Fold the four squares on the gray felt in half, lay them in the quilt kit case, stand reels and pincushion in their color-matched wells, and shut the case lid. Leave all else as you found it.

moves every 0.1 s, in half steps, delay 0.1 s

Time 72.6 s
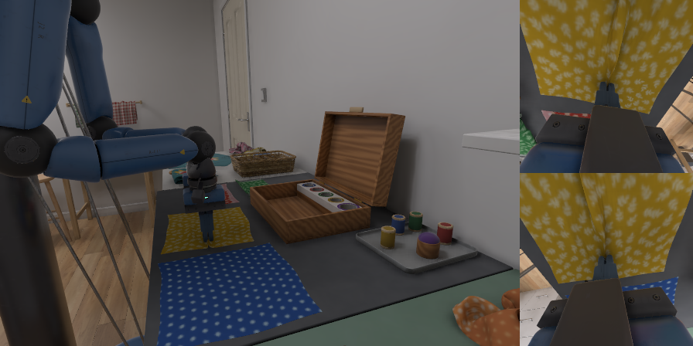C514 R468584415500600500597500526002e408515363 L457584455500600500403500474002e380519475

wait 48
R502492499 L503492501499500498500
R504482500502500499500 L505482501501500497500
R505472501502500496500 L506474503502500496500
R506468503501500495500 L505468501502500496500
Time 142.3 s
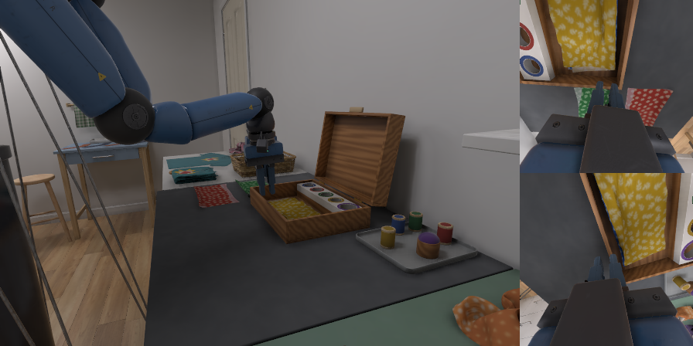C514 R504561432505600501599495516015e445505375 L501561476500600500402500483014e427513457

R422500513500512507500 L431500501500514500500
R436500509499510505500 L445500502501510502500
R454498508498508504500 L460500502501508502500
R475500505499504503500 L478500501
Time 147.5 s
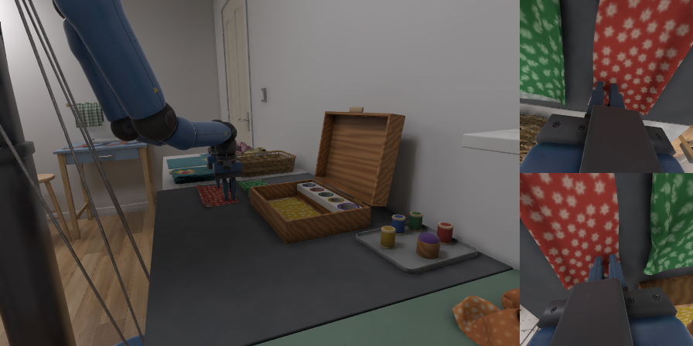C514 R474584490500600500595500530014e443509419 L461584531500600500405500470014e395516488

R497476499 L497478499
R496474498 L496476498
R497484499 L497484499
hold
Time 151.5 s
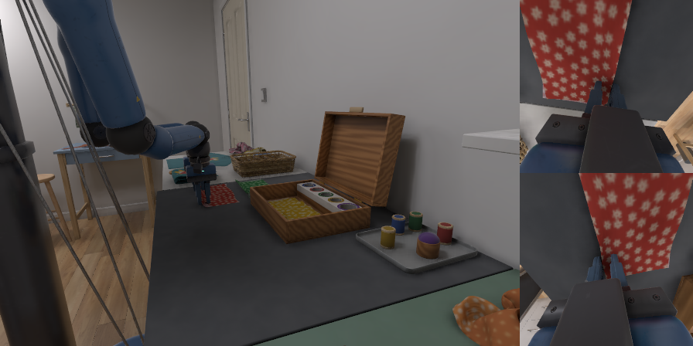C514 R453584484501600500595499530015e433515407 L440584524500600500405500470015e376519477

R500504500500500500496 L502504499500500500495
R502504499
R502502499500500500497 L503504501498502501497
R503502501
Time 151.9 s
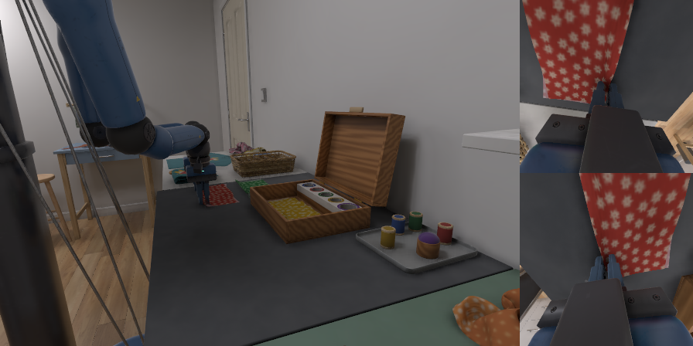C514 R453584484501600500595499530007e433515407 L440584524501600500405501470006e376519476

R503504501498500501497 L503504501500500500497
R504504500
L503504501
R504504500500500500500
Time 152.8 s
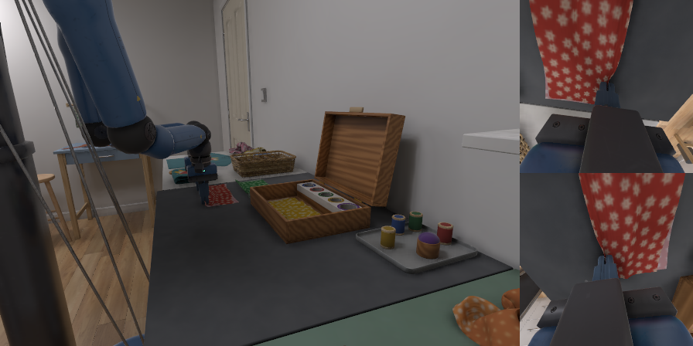C514 R453584484500600500595500530002e434514408 L441584525500600500405500470002e377519477

hold
R510490501501500497500 L508490502501500497500
R515474503501500495500 L514476504501500495500
R516462504501500495500 L515464505501500495500
R517456506502500492500 L515456505503500494500
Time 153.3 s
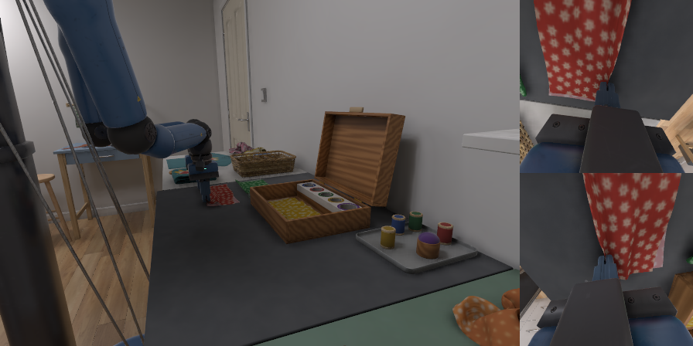C514 R455581485502600500595498530002e434515407 L443582525502600500405502470002e377519477

R519452505502500492500 L517452506502500492500
R519450505502500492500 L519450505502500492500
R523450508502500492500 L525450507502500492500
R527448507502500492500 L526448506501500495500
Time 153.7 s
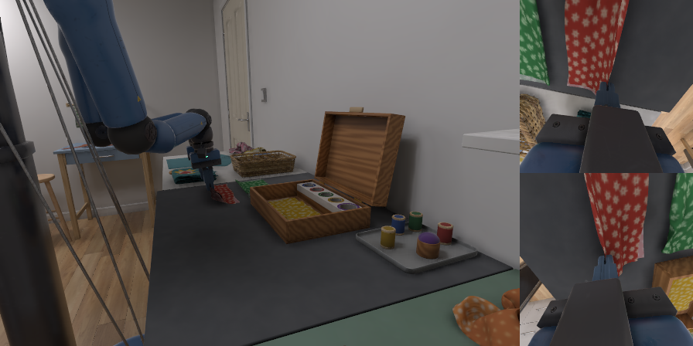C514 R459571486508600502595492530002e434515407 L447571526508600502405508470002e378519478

R531446505503500494500 L531446505501500495500
R533444504501500495500 L534442503502500492500
R535442501500500493500 L533442502502500492500
R537444500502500492500 L535444501503500494500
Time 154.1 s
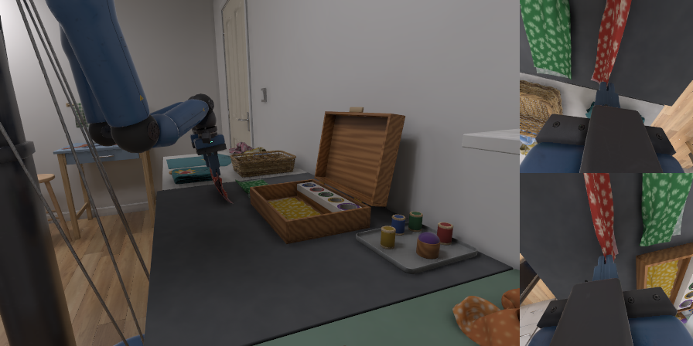C514 R466559487513599504594486530002e435514409 L453559527513599504406514470002e382519480

R535448501503500494500 L537450500501500495500
R535454496501500495500 L536454498501500495500
R535458489500500496500 L535458489501500495500
R536462482500500496500 L536460482501500495500
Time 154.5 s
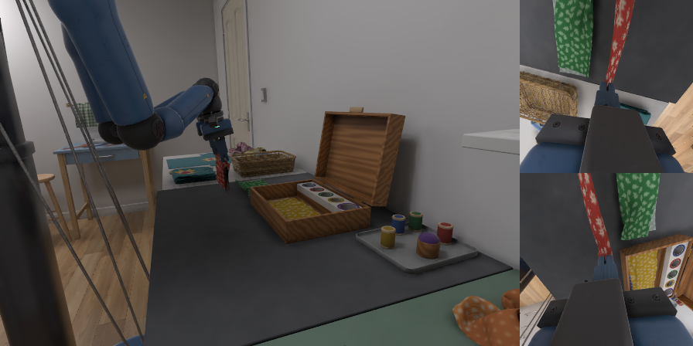C514 R474547487518598506594481530002e437513411 L461547527518598505406519471002e387518484

R538462469501500495500 L538462469
R539464459501500495500 L539464459501500497500
R544468452 L542468453501500495500
R546474448501500497500 L546472448
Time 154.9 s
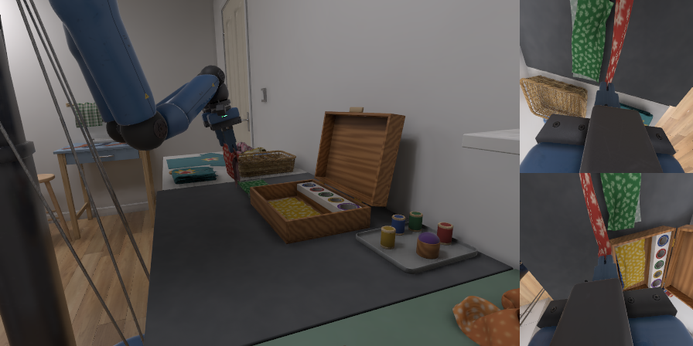C514 R482539480521597507593478530002e439513410 L469539521521598507407522471002e393517485

R548480447 L548480447
R551488448 L551488448499500498500
R555494447499502498500 L555494447
R561498449 L560498447500500500500
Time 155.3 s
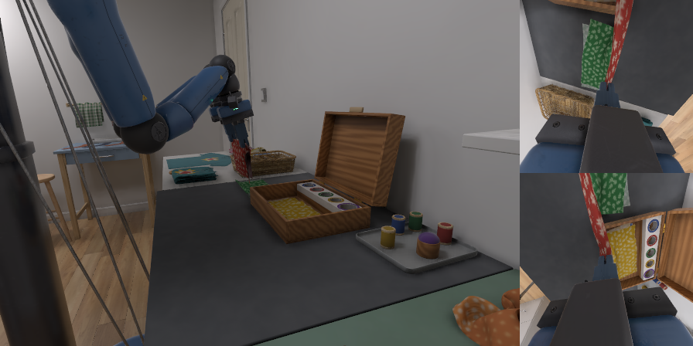C514 R493534469522597507593477530002e442514405 L480534509523597507407524471002e400516484

R567500445500500500500 L567498445
R573500442499500503500 L573498442498500501500
R576500440 L576500440499500503500
R577500442498500501500 L577500442499500503500
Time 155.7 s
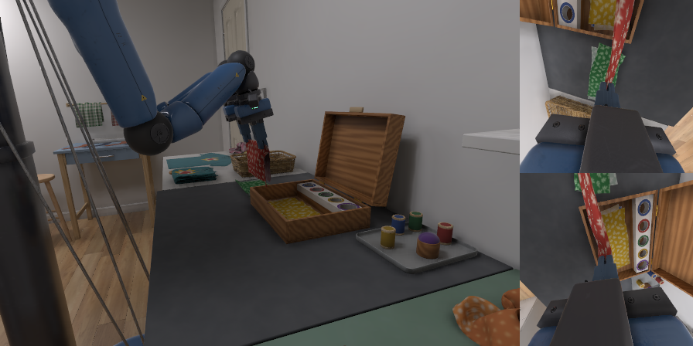C514 R507534456522597507593477529002e446514401 L495534497522597507407523470002e411512482

R575500445498500504500 L575498445
R570498450 L570498450498502501500
R564498458498500501500 L564498458498502504500
R556498465498500501500 L556498465
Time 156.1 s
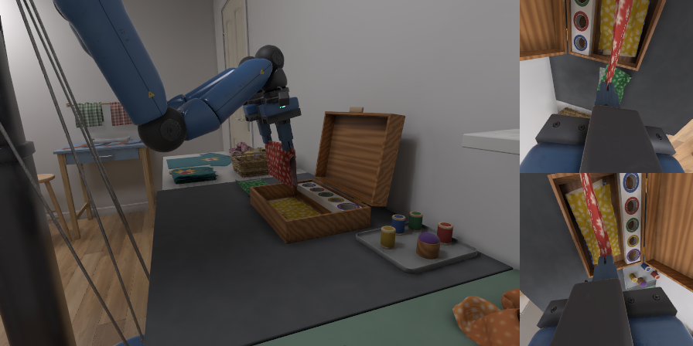C514 R524534444519598506593480529002e454512400 L511534484519598506407520471002e425505478

R548500472499500503500 L548500472498500501500
R544502479 L544502479498500501500
R539504484498500501500 L539504484498500501500
R538506485 L538504485499500503500
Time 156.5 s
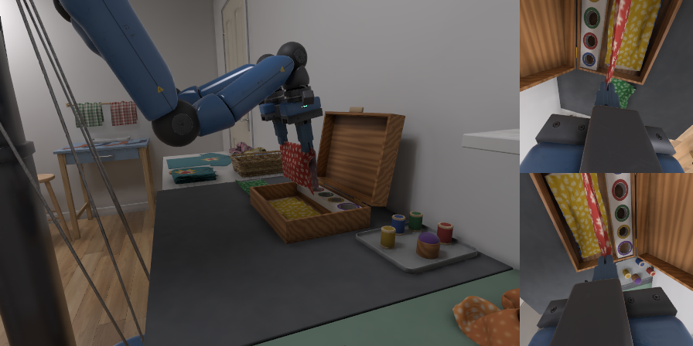C514 R536535437517598506594482530002e461510400 L523535478517598505406518471002e435497476

R534506487499500503500 L534506487
R530506487 L531506489
R525504490 L525504490498500501500
R517504493498500501500 L517502493
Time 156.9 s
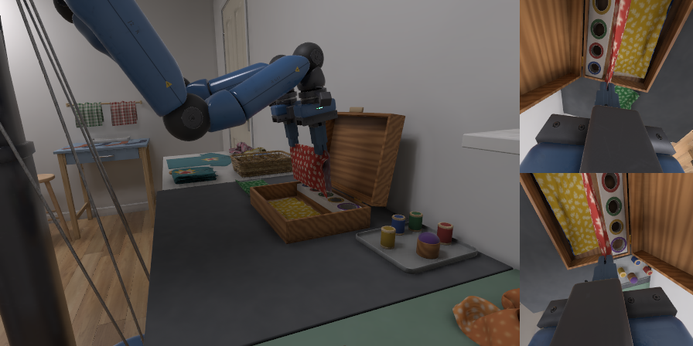C514 R543536434515599505594484530002e467507400 L531536475516599505406516471002e442491475

R510502497 L508502498
L502500499
hold
hold
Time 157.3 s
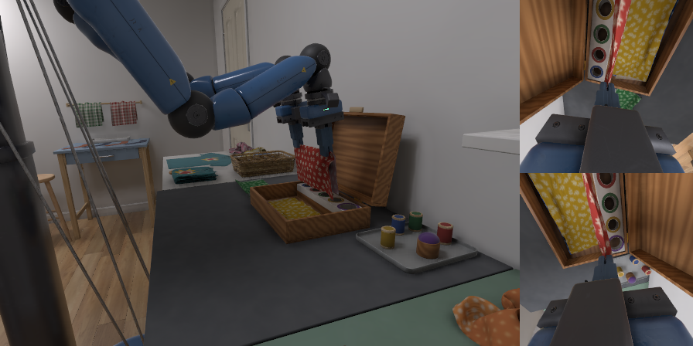C514 R546537433515599504594485530002e469506400 L533537474515599504406516470002e445488474

hold
hold
hold
hold
R500510500 L501510502
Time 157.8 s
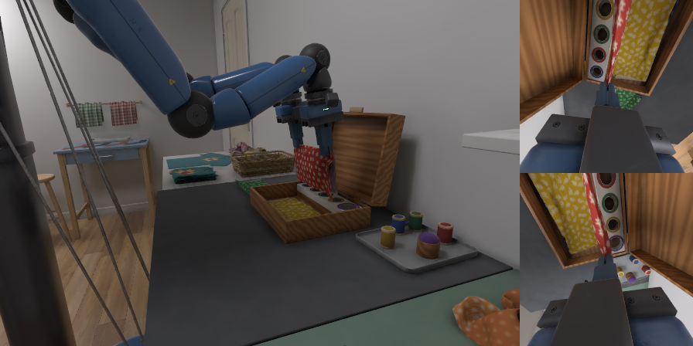C514 R546537433515599504594485530002e469506400 L533537473515599504406516470002e445488474

R500522500 L501522502
R501530502 L501530502501500502500
R501534502 L503534501
R501534502499500503500 L503534501498500501500
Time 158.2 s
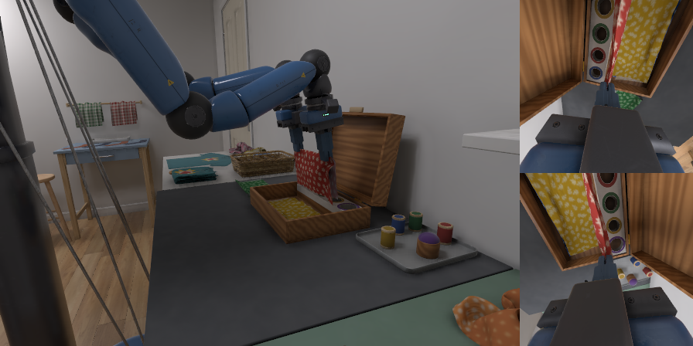C514 R546541433515599504594485530002e468507400 L533541474514599504406515470002e445488474

R500530500 L500532500
R497526499 L497526502
R494522497 L493522500501500502500
R488518495 L486520496
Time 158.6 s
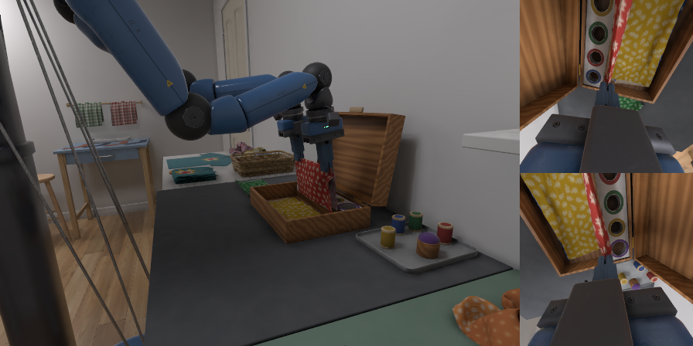C514 R546548434513599504594486530002e467507399 L534548474514599504406514470002e446487475

R484518496499500503500 L484516493
R481518495 L482518492498500501500
R480520493 L480520493
R479522491499502503500 L478522494499500503500
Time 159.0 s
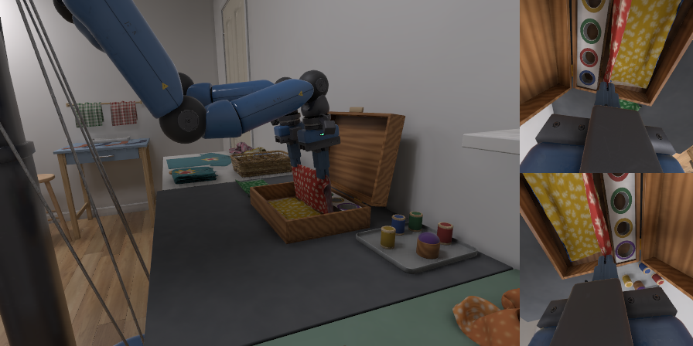C514 R543552433512599504594487530002e464509398 L530553473512599504405513470002e443490474

R477522492 L477522492
R474526492499500503500 L476526491499500503500
R474526492 L474526492499500503500
R474526492499500503500 L473526493498500504500
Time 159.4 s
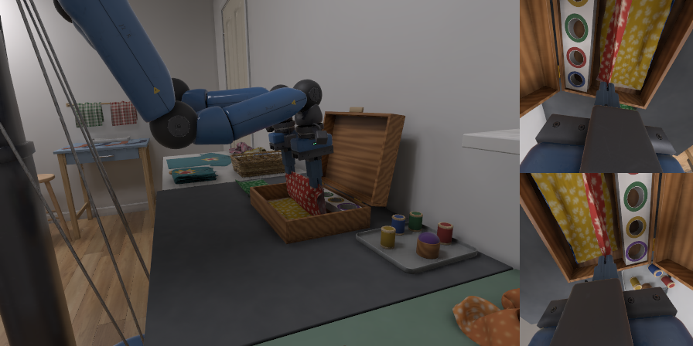C514 R538558431511599503595489530002e460511396 L525558471511599503405511470002e439494474

R473528493498500504500 L472526491498500504500
R473528493499500505500 L474528492500500504500
R474528492 L477528492500500504500
R476528491499500503500 L474530492498500504500
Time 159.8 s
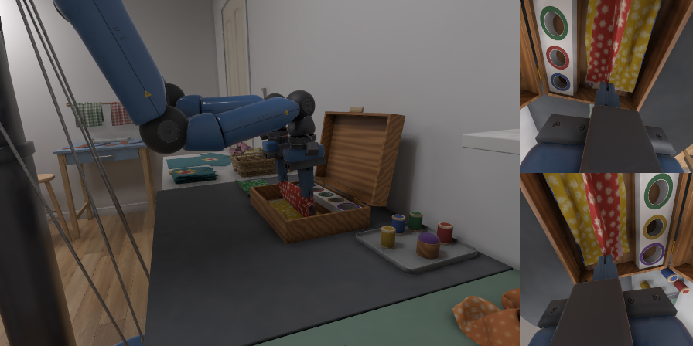C514 R532564429508600502595492530002e455513395 L519564470508600502405508470002e436497473

R476530491499500505500 L474530492498500504500
R477528492499500505500 L477526492499500503500
R477526492498500504500 L477526492499500505500
R478524494498500504500 L480524493
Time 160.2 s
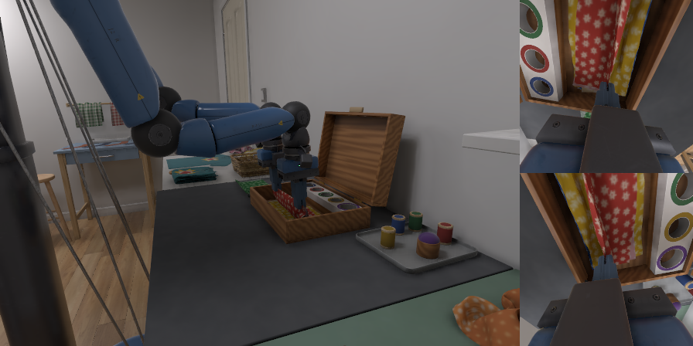C514 R527571427504600501595495530002e452514393 L514571468505600501405505470002e432500473

R481522495 L481522495499500503500
R481522495499500503500 L481522495499500503500
R480520493500500504500 L482522492498500504500
R485516495499500503500 L485518495499500503500
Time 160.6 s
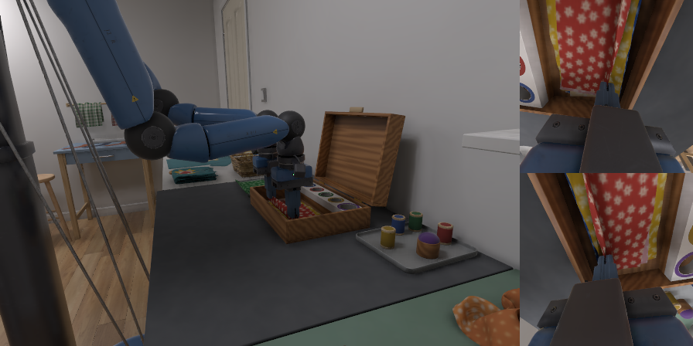C514 R523576426502600500595498530002e449515392 L510576467502600500405502470002e430501473

R491512496 L489512497499500503500
R495508499 L495506499
hold
hold
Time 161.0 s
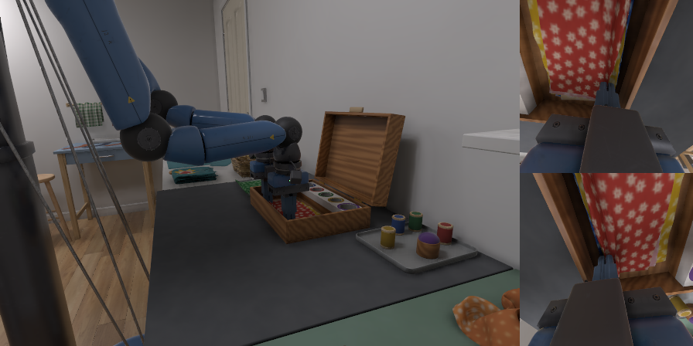C514 R520579425501600500595499530002e448516391 L507579466500600500405500470002e430502472

hold
R500498500501500502512 L500498500500500500512
R503496501501500502514 L500498500500500500514
L503496501
R500498500500500500516 L503496501500500500516
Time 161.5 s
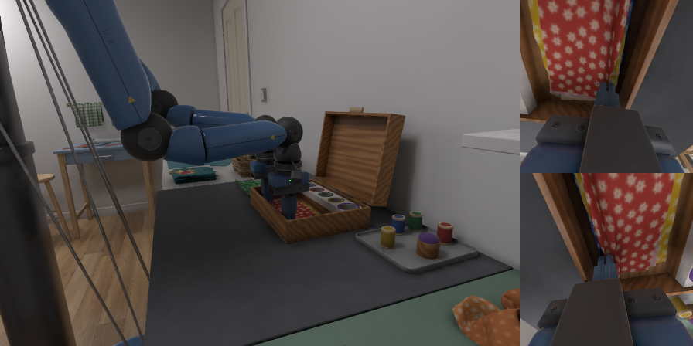C514 R520579425500600500595500530002e448516391 L507579466500600499405500470002e430502472

R500496500 L500496500
R500494500 L500494500
R501488502 L500490500
R500482500 L500482500
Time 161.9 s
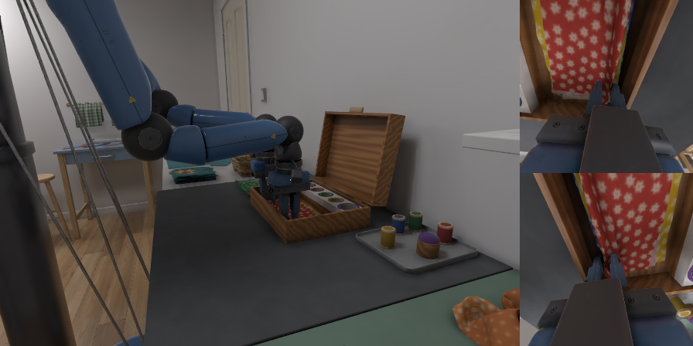C514 R521578425500600500595500530018e448516391 L508578466500600499405500470018e430501472

R500474500 L498474501
R500470500 L500468500
R500466500 L499468498
R498466501 L498468501
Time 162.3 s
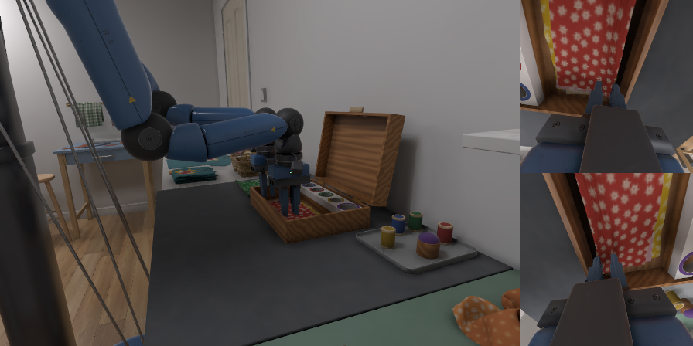C514 R521573425500600500595500530018e448516391 L508573466500600499405500470018e429502473

R499468505 L497468506
R498468513499500498500 L498468513502500499500
R497472518 L497472515501500497500
R496478516501500497500 L497478518501500497500
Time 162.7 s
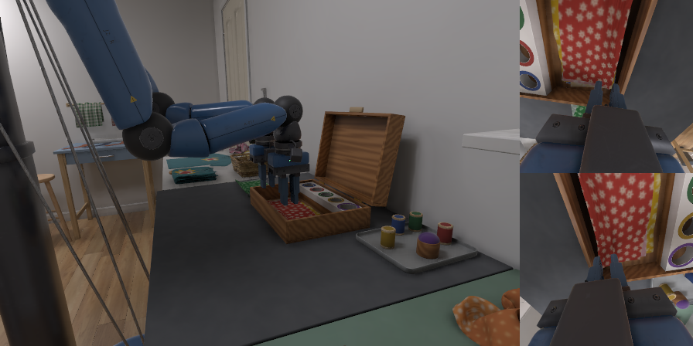C514 R520565427501600500595499530018e448515392 L508566467501600500405501470018e428503473

R499486510 L497488511
L499496503
hold
hold
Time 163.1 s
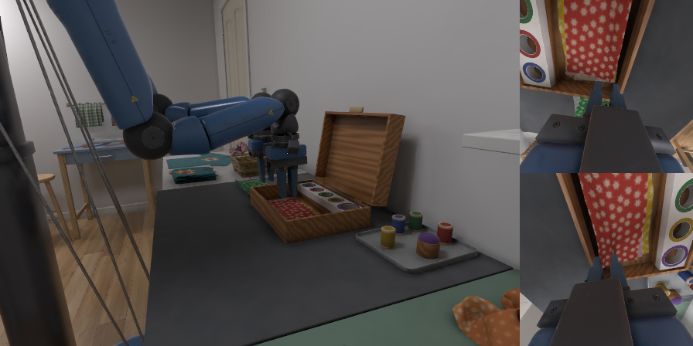C514 R520562429502600500595498530018e449515393 L507562470502600500405502470018e426504474

R496498521 L499498522501500497500
R489496545501500497497 L495496547501500497497
R487496561501500495500 L493496564501500495500
R485496571503500494500 L494496573503500494500
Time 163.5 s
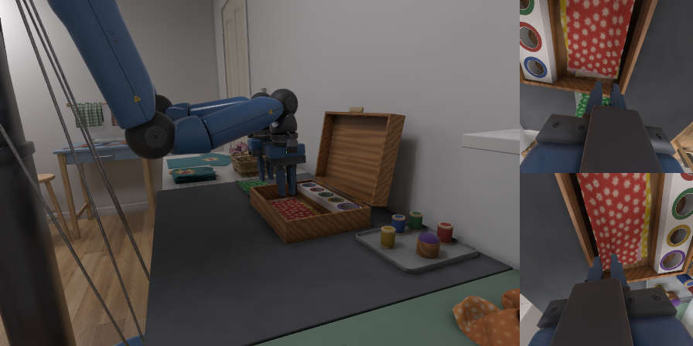C514 R519562434503600501595497530018e449515394 L507562474503600501405503470018e425505476

R485494578503500494500 L492496578503500494500
R484494581503500494497 L493494583503500494500
R484494583503500494500 L495494586503500494500
R485494585502500492500 L494494589502500492497
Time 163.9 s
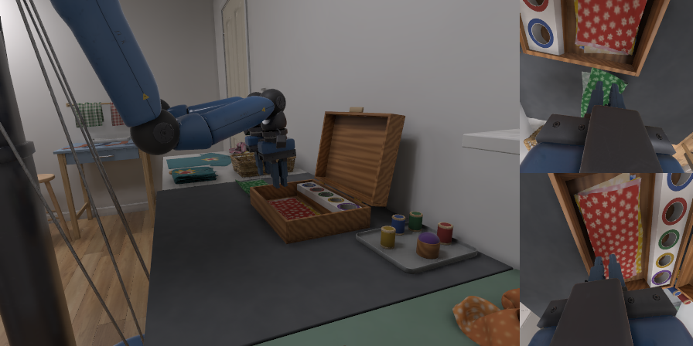C514 R516561451508600502595492530013e450514400 L505561492508600502405508470015e421507482

R485494585502500492500 L491496588502500492500
R485496582503500494497 L492496586503500494500
R487498577503500494500 L495496579503500494500
R489498569503498494500 L495498572503500494500
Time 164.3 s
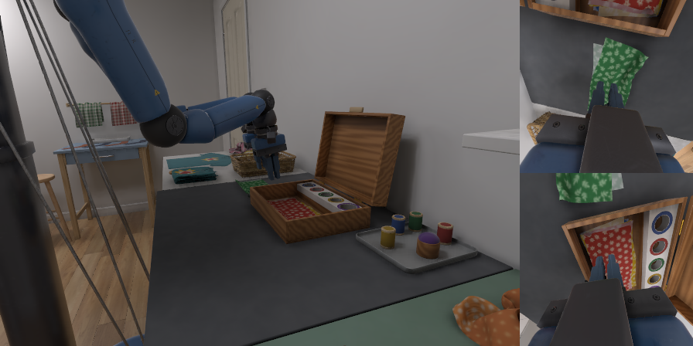C514 R513560470514599504595486529010e451511409 L504560511514599504406514470012e419508488

R491500565503498494500 L495500568503500494500
R493504564503500494500 L494504566503500494497
R495508563503500494500 L494510566503500494500
R497512562503500494503 L495514563503500494500
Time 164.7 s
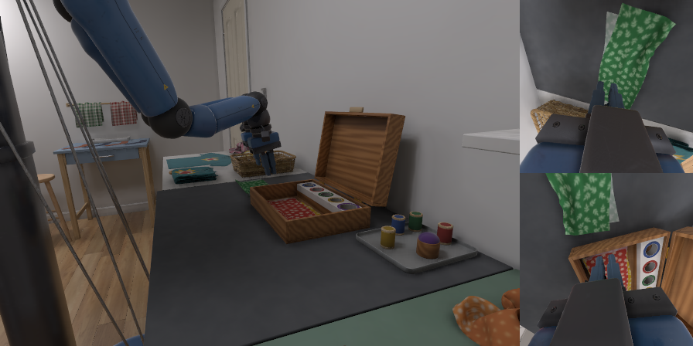C514 R511561485519598505594481530010e453507417 L503561527519598505406519471012e418507494

R496514558503500494503 L495514559501498495500
R498514552501500495503 L496514553501498495500
R499512542502500496496 L497512543501500495500
R499508531502500496500 L497508532502500496500
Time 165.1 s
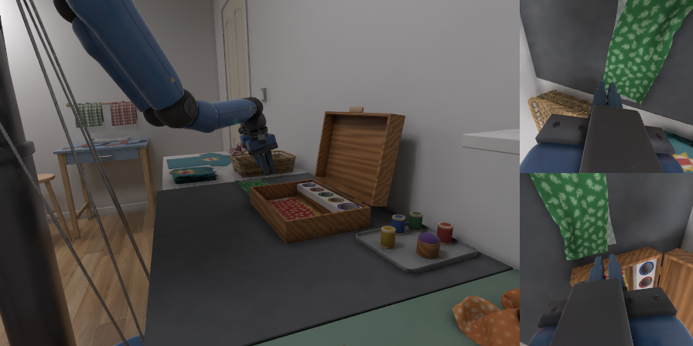C514 R510564498523597506593476529013e455502426 L502564540523597507407524470008e418506499

R499504514 L498504517
hold
hold
hold
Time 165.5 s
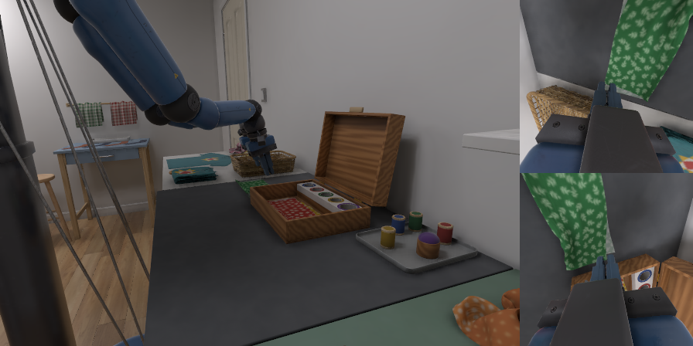C514 R510565502525597507592474529007e455500429 L502565545524597508408526471008e418505501

R500500500
hold
hold
hold
R499504498 L499504498
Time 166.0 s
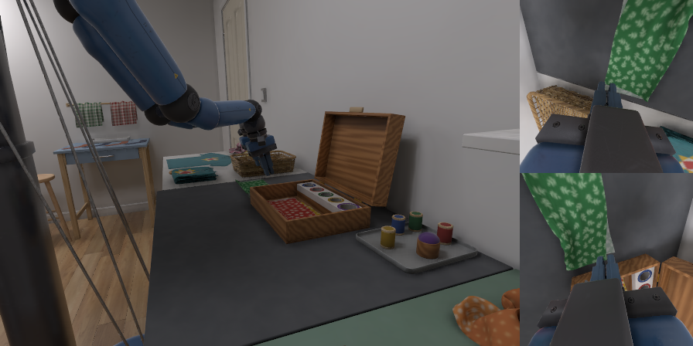C514 R510565502525597507592474529007e455500429 L502565545524597508408526471008e418505500

R499518498e500518500 L499516498e497518499
R500534500e500536500 L500534500e500536500
R500542500e500544500 L500544500e500544500
R501542502e500542500 L501544502e500542500
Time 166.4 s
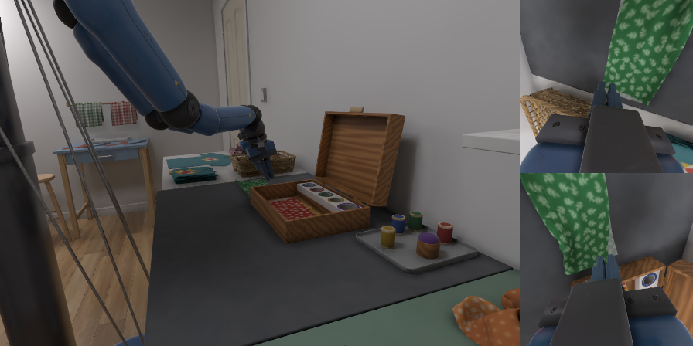C514 R510571502525597507592474529007e455503429 L502571544524597508408526471008e418509500

R500538500e500542500 L500538500e498542501
R500524500e499532498 L500524500e498532501
hold
hold
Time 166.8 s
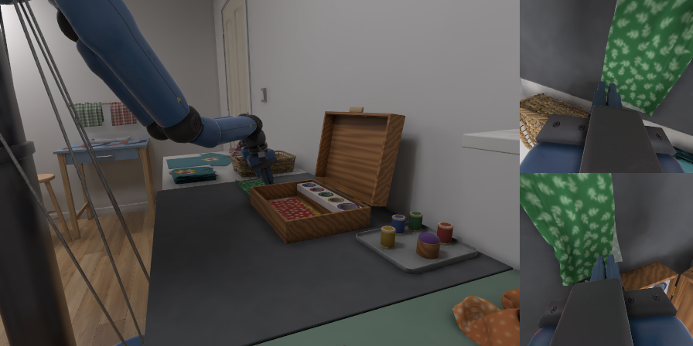C514 R510578502525597507592474529007e455512429 L502578545524597508408526471008e418518500

L499498498
hold
hold
R502508499 L501508502
R502516499 L503516501
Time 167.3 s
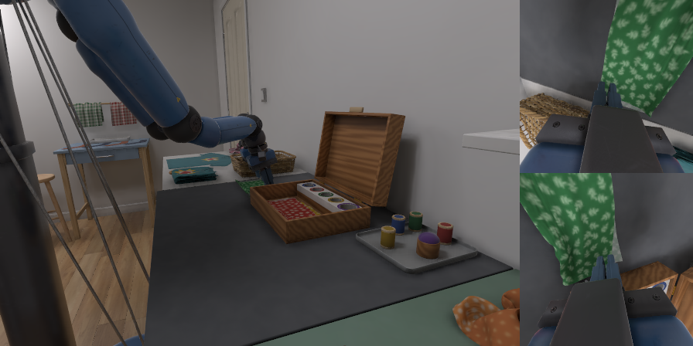C514 R510577502525597507592474529007e455512429 L502578544524597508408526471008e418518500

R502522499 L503520501
R503524498 L503522501499502498500
R503518498 L501518502
R502512499 L501512502
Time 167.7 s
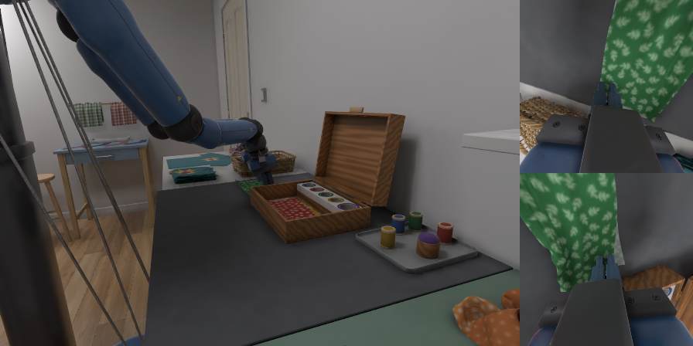C514 R511582502525597507592474529007e456511430 L502582545525597507408526471008e419517501

L502506499
hold
R503504501500498500500 L500506500500498500500
R505504504 L501506502
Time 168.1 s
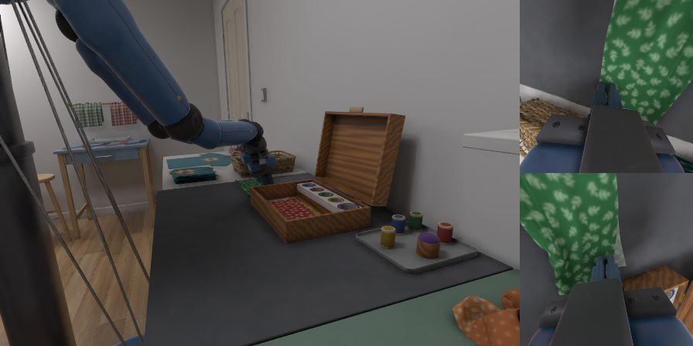C514 R511583502525597508592474529007e456511430 L503583545525596507408526471008e419517501

R508504507500496500500 L500506504498496501500
R510504510500494500500 L500506507498494501500
R511504512497494499500 L501506509497494499500
R513504511497494499500 L499506510497494499500
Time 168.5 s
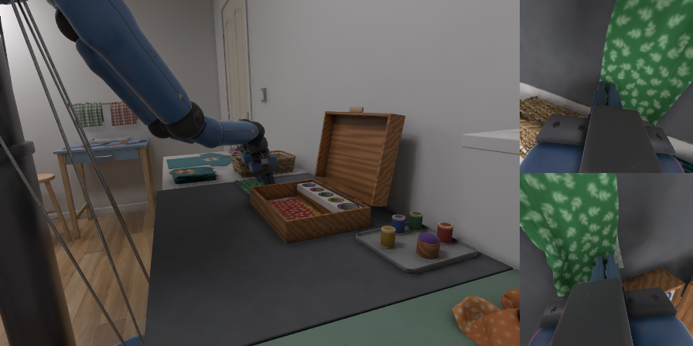C514 R512583503525597508591474532007e457510431 L503583545525597508409526469008e420517502

R514504513497492499500 L499506510497492499500
R514504513497492499500 L499506510500492500500
R513504511499494498500 L499506510500492500500
R510504510499494498500 L498506508497494499500
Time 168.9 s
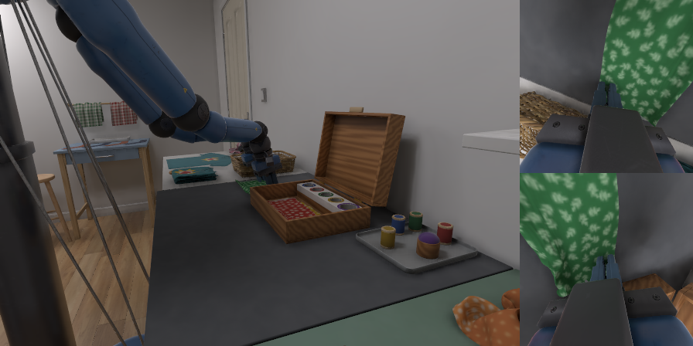C514 R515583505525597508589474537007e460505435 L503583547525596508411526464008e420516502

R508506509 L498506508497496499500
R506506506500498500500
R504506502
R503504501 L499504503
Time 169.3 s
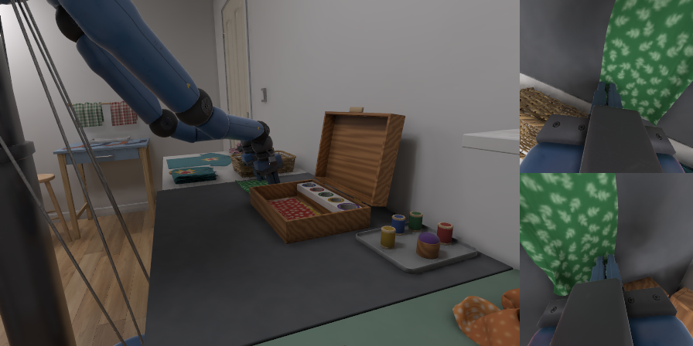C514 R517583507525597508588474540007e462502438 L503583548526596507412526460008e420516503

R500496500498500501500 L498496501499498503500
R498486501 L497486499
R496476500498500501500 L499476498
R494474497 L496474498499500503500
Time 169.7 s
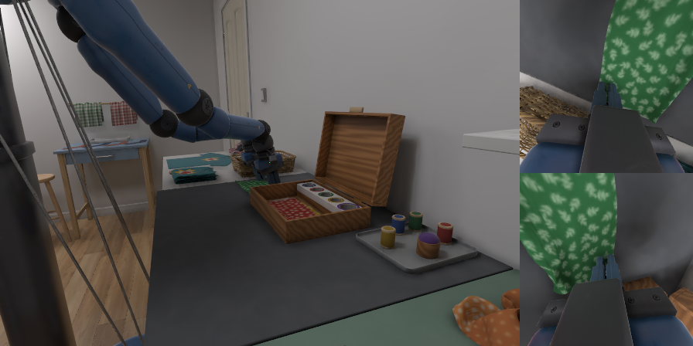C514 R517582507524597508588475540007e462503437 L502582549524597507412525459008e420516503

R496482498 L496482498
hold
R500500500
hold
